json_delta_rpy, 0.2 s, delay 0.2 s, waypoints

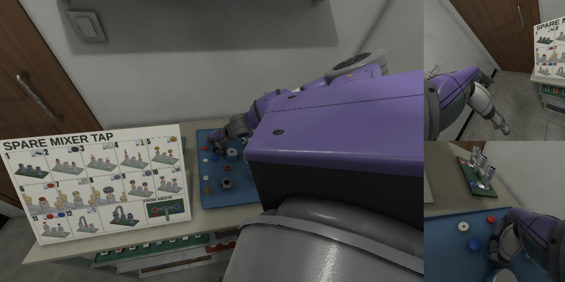R 342 -473 2, 0 0 -100, 96 -27 0, 7, tips 18 30 106, 18 61 108, 7 43 74, -10 40 66. L 401 291 319, 0 0 -100, -100 0 0, 96, tips 15 12 123, 21 -106 124, 4 -106 125, -13 -107 122. Base. Head -60 43. Camera 123 -72 485, 37 -64 -68, -86 -51 0

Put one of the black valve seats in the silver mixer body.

{"right": {"position": {"x": -0.2, "y": -0.1, "z": -0.4}, "grip": 0.02, "thumb": {"thumb_x": 0.3, "thumb_y": 3.3, "thumb_z": -1.9}, "index": {"index_x": 1.2, "index_y": -3.0, "index_z": -2.1}, "middle": {"middle_x": 0.0, "middle_y": 0.1, "middle_z": -4.6}, "ring": {"ring_x": 0.0, "ring_y": 0.0, "ring_z": -4.6}}, "left": {"position": {"x": 0.2, "y": 0.1, "z": 0.1}, "rotation": {"roll": 0.1, "pitch": 0.1, "yaw": 0.0}}, "base": {"forward": 0.1, "left": 0.1, "turn_left": 0.0}, "head": {"pan": 0.1, "tilt": 0.0}}
